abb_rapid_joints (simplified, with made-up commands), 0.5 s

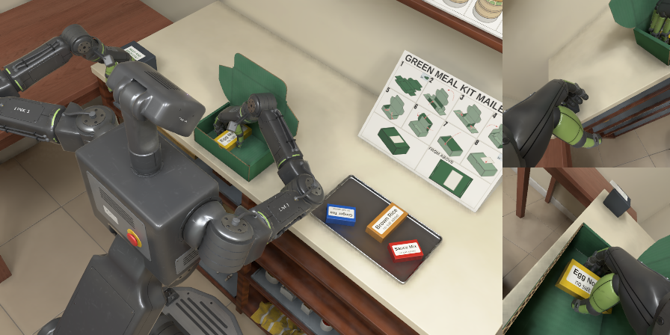R joints 65 -1 -68 75 75 -69 -26, 434 173 874, 0 0 -100, -5 100 0, 62, tips 15 8 125, 21 86 126, 4 85 126, -12 86 121, -28 87 109. L joints 95 122 -81 128 90 -65 10, 279 477 1001, 0 -1 -100, -100 -5 0, 70, tips 15 -4 125, 21 -89 125, 4 -89 125, -13 -89 122, -27 -88 110. Torso joints 387. Base. Camera -383 -637 2084, 49 43 -76, 70 -72 5
T_ROB_R: MoveAbsJ [64.7,-1.4,-68.4,74.7,75.1,-69.0,-26.5], v10, fine, tool0;
T_ROB_R: g_MoveTo 62.3;
T_ROB_R: Set_thumb [14.7,8.1,124.7];
T_ROB_R: Set_index [21.2,85.8,125.7];
T_ROB_R: Set_middle [3.9,85.2,125.6];
T_ROB_R: Set_ring [-12.3,85.7,121.5];
T_ROB_R: Set_little [-27.8,87.3,109.2];
T_ROB_L: MoveAbsJ [95.5,122.4,-81.5,128.3,90.3,-65.5,10.0], v10, fine, tool0;
T_ROB_L: g_MoveTo 69.9;
T_ROB_L: Set_thumb [14.5,-4.3,124.8];
T_ROB_L: Set_index [21.1,-89.3,125.5];
T_ROB_L: Set_middle [3.7,-89.1,125.4];
T_ROB_L: Set_ring [-12.7,-89.5,121.6];
T_ROB_L: Set_little [-26.7,-87.8,109.5];
Set_torso [387.1];
Set_base [0.0,0.0,0.0];

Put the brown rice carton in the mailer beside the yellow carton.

T_ROB_R: MoveAbsJ [71.0,-0.2,-65.7,80.1,78.0,-74.2,-19.1], v150, fine, tool0;
T_ROB_R: g_MoveTo 68.2;
T_ROB_R: Set_thumb [14.7,2.9,124.7];
T_ROB_R: Set_index [21.2,90.1,125.7];
T_ROB_R: Set_middle [3.9,90.8,125.6];
T_ROB_R: Set_ring [-12.3,91.6,121.5];
T_ROB_R: Set_little [-26.7,90.3,109.2];
T_ROB_L: MoveAbsJ [95.5,122.4,-81.7,128.3,90.2,-65.3,10.1], v10, fine, tool0;
T_ROB_L: g_MoveTo 70.0;
T_ROB_L: Set_thumb [14.6,-4.2,124.8];
T_ROB_L: Set_index [21.1,-89.5,125.5];
T_ROB_L: Set_middle [3.8,-88.9,125.5];
T_ROB_L: Set_ring [-12.7,-89.6,121.6];
T_ROB_L: Set_little [-27.7,-91.4,108.2];
Set_torso [388.0];
